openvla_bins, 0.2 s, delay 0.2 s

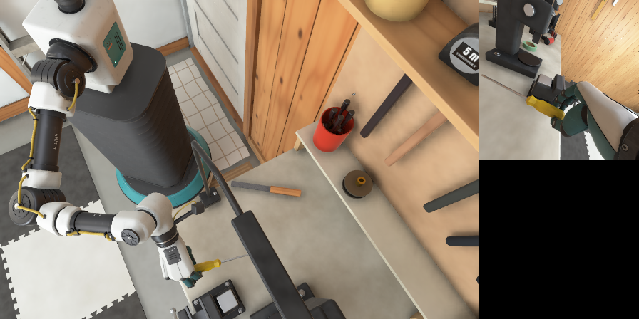R -123 300 853, 20 51 84, 28 79 -54, 17, tips 15 28 124, 25 61 126, 5 61 125, -10 43 56, -22 42 51. Camera 1000, 0 -39 -92

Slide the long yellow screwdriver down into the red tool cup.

128 128 128 128 128 128 7 128 128 128 128 128 128 128 128 128 128 128 128 128 128 128
